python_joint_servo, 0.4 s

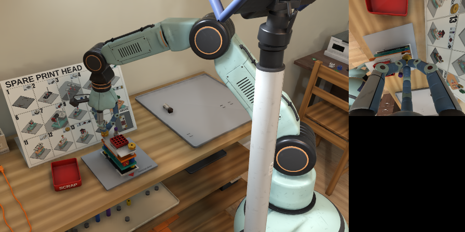R joints -32 31 78 -5 63 79, 475 302 135, 0 0 -100, 72 -70 0, 5, tips 0 -10 147, 9 5 147, -9 5 147. Torso joints 251. Base. Camera -354 725 826, 61 -54 -57, -63 -77 6
arm.servo_j([-0.564, 0.548, 1.367, -0.096, 1.098, 1.376])
arm.gripper.move(0.005)
arm.move_thumb(0.000, -0.010, 0.147)
arm.move_index(0.009, 0.005, 0.147)
arm.move_middle(-0.009, 0.005, 0.147)
torso.move(0.251)
base.move(0.000, 0.000, 0.000)

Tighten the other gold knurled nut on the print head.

arm.servo_j([-0.569, 0.519, 1.357, -0.095, 1.137, 1.249])
arm.gripper.move(0.004)
arm.move_thumb(0.000, -0.011, 0.147)
arm.move_index(0.009, 0.006, 0.147)
arm.move_middle(-0.008, 0.005, 0.147)
